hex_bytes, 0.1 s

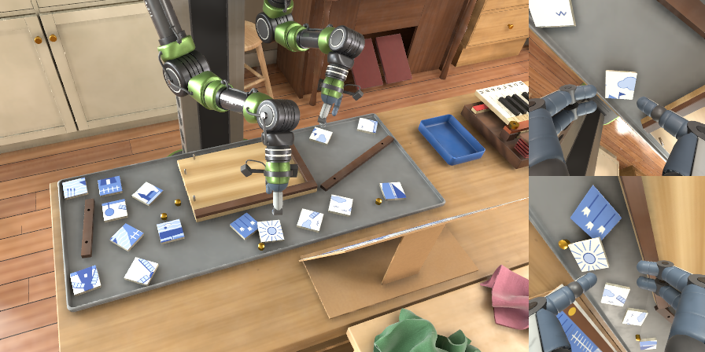R 61 873 717, 0 100 1, -6 -1 100, 50, tips 0 -34 131, 12 33 132, -12 33 132. L 223 872 1040, 0 100 0, -41 0 -91, 50, tips 0 34 131, 12 -33 132, -12 -33 132. Base. Camera 1704, 3 73 68, 100 -4 0

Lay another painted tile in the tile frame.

81677C7FE7F67F67D79A180080080080080080080080080080080080080080080099A800800800800800800800800800800800800
